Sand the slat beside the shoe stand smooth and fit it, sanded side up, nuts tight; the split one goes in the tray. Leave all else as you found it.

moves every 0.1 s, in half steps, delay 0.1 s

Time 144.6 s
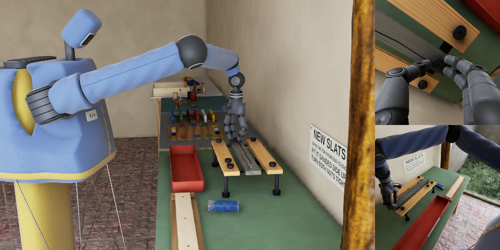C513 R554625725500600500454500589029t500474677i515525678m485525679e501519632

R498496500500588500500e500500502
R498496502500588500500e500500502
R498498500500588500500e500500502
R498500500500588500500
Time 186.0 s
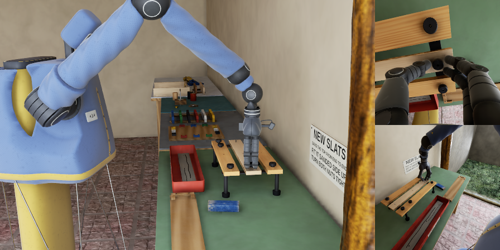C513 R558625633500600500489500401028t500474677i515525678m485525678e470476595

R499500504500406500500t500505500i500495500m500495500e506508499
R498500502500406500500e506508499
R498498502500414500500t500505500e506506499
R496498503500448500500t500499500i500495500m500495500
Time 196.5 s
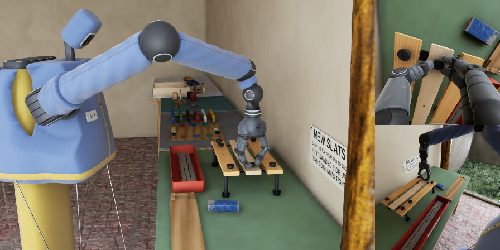C513 R559626633500600500402500481016t500480677i515519678m485518678e477508566

R498494500498594502500
R498496500500594502500e509528493
R498494500500594500500
R496494501500592500500e502504500
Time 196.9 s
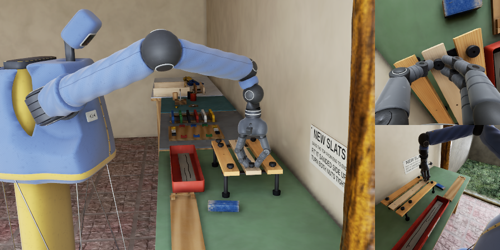C513 R559626633500600500412500547016t500480677i515519678m485518678e478513563

R496494501498592500500e501494506
R496494501498592502500
R496494503500592502500e502506500
R496494503500590500500e499492504
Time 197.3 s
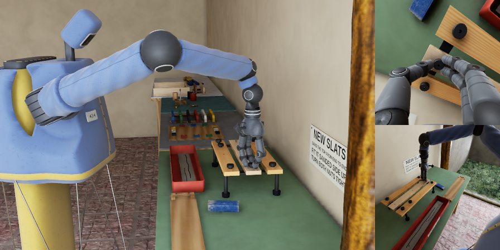C513 R558626632500600500460500591016t500480677i515519678m485518678e478514563

R496494503500590500500
R496494503500590500500e506512499
R496496503500590502500e501494506
R497494505500592500500
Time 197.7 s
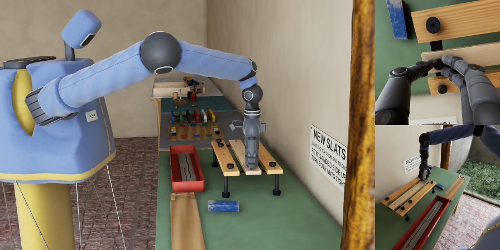C513 R558626632500600500523500597016t500480677i515519678m485518678e478514562

R497494505500594500500e504512497
R499494504500594500500e504508499
R499494504500590502500e505502505
R499494504500588500500e501492508
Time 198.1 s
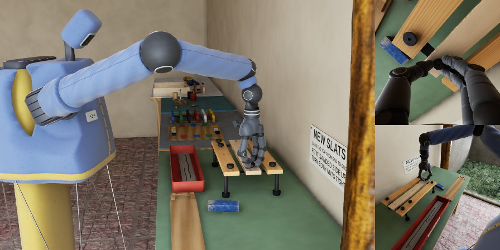C513 R558626632500600500578500562016t500480677i515519678m485518678e478514562

R499494504500590500500t500512495i500491496m500492497e503498506
R499494504500592500500t500504499i500496499m500497499
R501494504500590500500t500499500i500501500m500501500e507524493
R501494504500560500500t500498500i500502500m500502500e504510499
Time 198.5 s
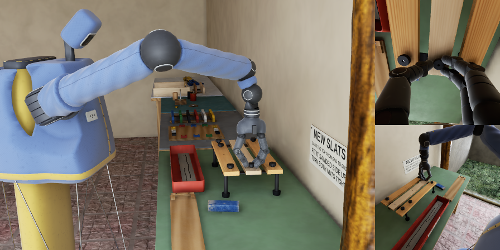C513 R557626633500600500600500503017t500479677i515519678m485518678e478514562

R499496504500526500500t500498500i500504500m500503500e501494506
Rt500497499i500505500m500505500
Rt500497499m500505500
Ri500503500m500504500
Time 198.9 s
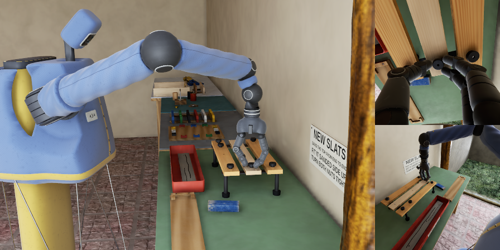C513 R558625633500600500597500475023t500476677i515522678m485521678e478514563

hold
hold
R498496502
hold
R498494502
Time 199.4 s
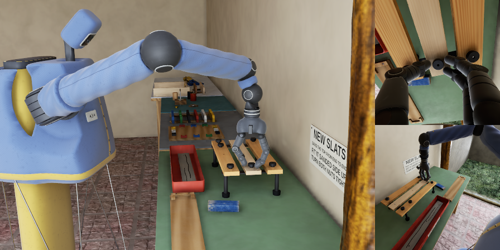C513 R558626633500600500597500475029t500473676i515525678m485525678e478514563

hold
hold
hold
R498498502500462500500e498476514
R500498502500424498500
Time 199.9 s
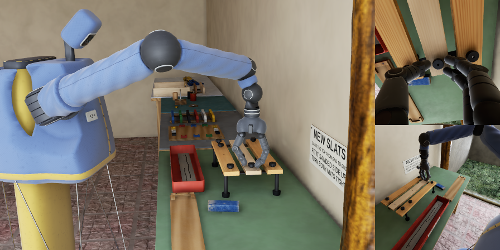C513 R558625633500600500597500475029t500473676i515525678m485525678e478513563

R500494502500406498500e495466519
R498498500500406500500
R500496500500406500500
R500498502500406498500e496476517
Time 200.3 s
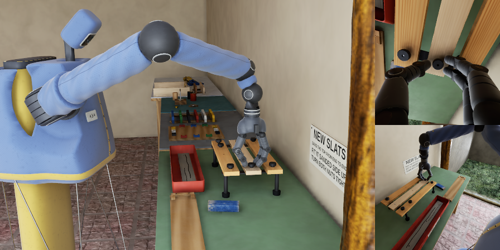C513 R558625633500600500594500535029t500473676i515525678m485525678e477506566

R498496502500406498500
R498496502500406498500e497472521
R498498502500406500500
R498496502500406500500e497474523
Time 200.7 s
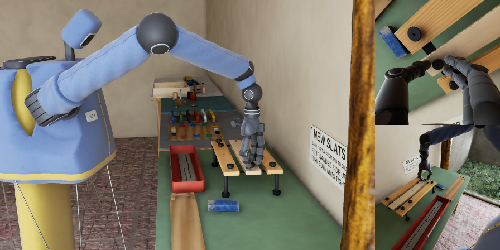C513 R558625633500600500551500586029t500473676i515525678m485525678e475500570

R498498502500406500500
R500496502500406498500e495472525
R498498502500408498500
R498496502500406498500
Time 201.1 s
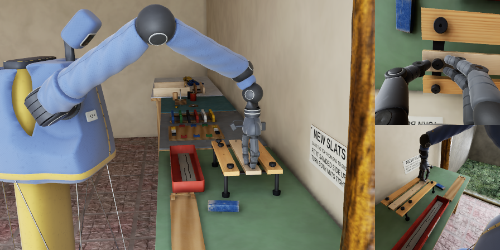C513 R558625633500600500486500599029t500473676i515525678m485525678e474494575

R499498504500406500500e498474531
R499498504500406500500
R499496504500406500500
R498496502500406498500e497474533
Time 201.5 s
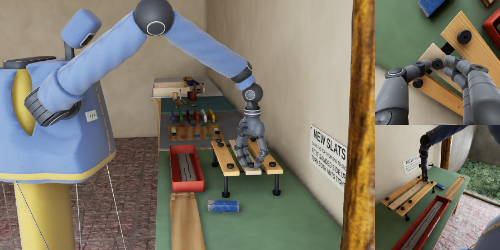C513 R558625633500600500428500569029t500473676i515525678m485525678e473487580

R498496502500406498500
R498496502500406500500e495474537
R498498502500406500500
R498498502502406500500e497478539
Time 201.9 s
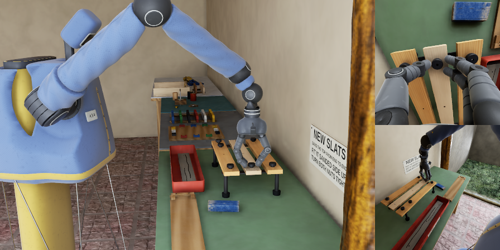C513 R558625633500600500400500508029t500473676i515525678m485525678e471481588

R498498502502406500500
R498496502500406498500e501490520
R497498505500406498500e505502505
R498498502500406500500e504508497
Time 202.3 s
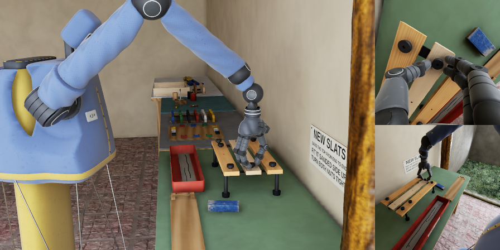C513 R558625633500600500418500443029t500473676i515525678m485525678e470476595

R498498500500406500500e504508499
R498496502500406500500e504506497
R496496503500406500500e506504499
R496498503500406500500e506506499
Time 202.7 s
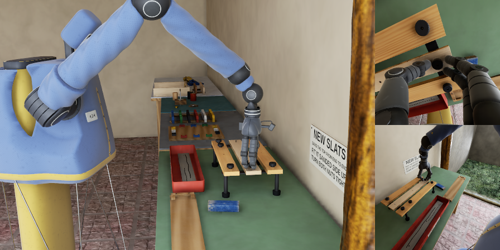C513 R558625633500600500471500404029t500473676i515525678m485525678e470476595

R498498502500406500500e506506499
R498500502502406500500t500504500i500495500m500496500e506508499
R499500504502406500500t500505500i500494500m500495500e506508499
R496500503500412498500m500495500e506508499
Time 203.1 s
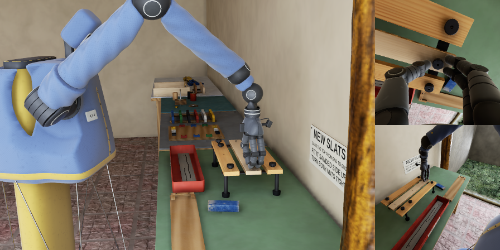C513 R558625633499600500538500407028t500474676i515525678m485524678e470476595

R496498503500444498500t500505500i500494500m500495500
R496498503500478500500t500499500i500494500m500495500
R498498502t500501500i500498500m500499500
Rt500506498i500495498m500496499
